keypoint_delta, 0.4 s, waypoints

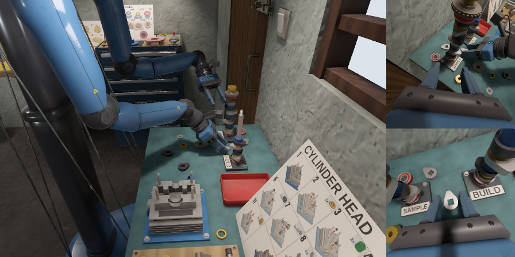R 110 570 752, 67 74 -2, -3 0 -100, 43. L 97 460 929, 38 64 -67, -87 0 -49, 50. Base. Camera 589, -1 54 84, 100 2 0

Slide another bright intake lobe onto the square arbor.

R500500500499499459501500539 L500500500505501503495501497 B500500500
